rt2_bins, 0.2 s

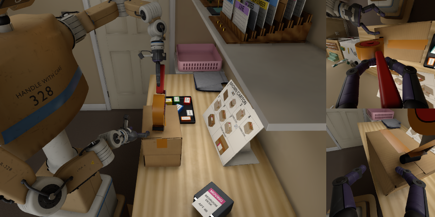R 285 188 215, 19 83 -52, 98 -21 2, 70, tips 0 -43 146, 0 44 147. L 366 304 407, 8 -45 -89, -15 88 -46, 15, tips 0 16 146, 0 -15 144. Base. Camera 529 -498 872, -14 79 -60, 99 16 -2

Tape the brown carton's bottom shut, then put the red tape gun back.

0 128 128 128 128 128 128 110 128 128 128 128 128 128 125 148 127 128 128 128 255 128 128 128 128 128 128 128 128 128
